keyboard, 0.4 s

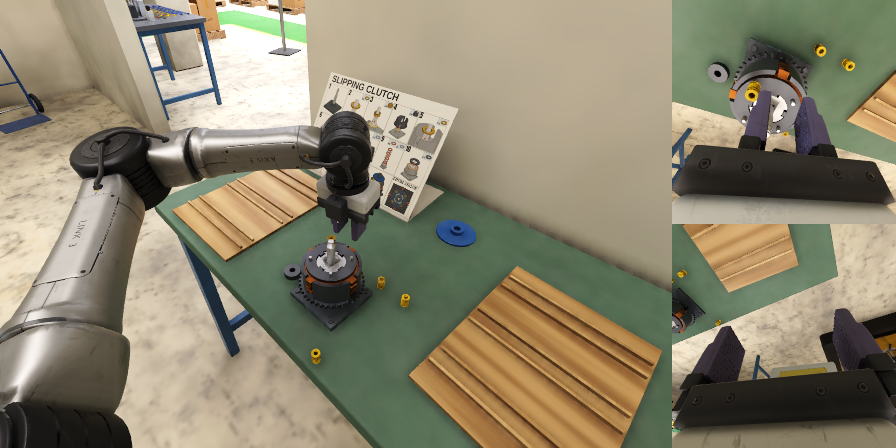R 320 177 109, 0 100 0, 51 0 -86, 94. L 25 398 455, 6 99 10, 84 0 -54, 28. Base. Camera 569, 0 65 76, 100 0 0

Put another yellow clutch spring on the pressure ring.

L> d67 f42 s27 i6 e9 l4
